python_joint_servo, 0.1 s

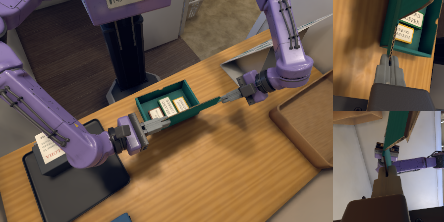R joints 105 38 46 73 47 -75 85, 596 -107 241, 1 98 -17, -100 1 0, 2. L joints 96 28 73 55 -11 -103 -31, 591 142 180, -28 -49 -83, -94 -2 33, 2. Torso joints 767. Base. Camera 748 -216 713, -35 25 -90, 46 89 7
right.servo_j([1.829, 0.669, 0.809, 1.271, 0.825, -1.307, 1.480])
right.gripper.move(0.002)
left.servo_j([1.668, 0.492, 1.268, 0.961, -0.192, -1.797, -0.536])
left.gripper.move(0.002)
torso.move(0.767)
base.move(0.000, 0.000, 0.000)

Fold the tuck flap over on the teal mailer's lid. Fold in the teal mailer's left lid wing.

right.servo_j([1.827, 0.723, 0.840, 1.347, 0.769, -1.220, 1.161])
right.gripper.move(0.000)
left.servo_j([1.684, 0.537, 1.282, 1.032, -0.298, -1.658, -0.627])
left.gripper.move(0.000)
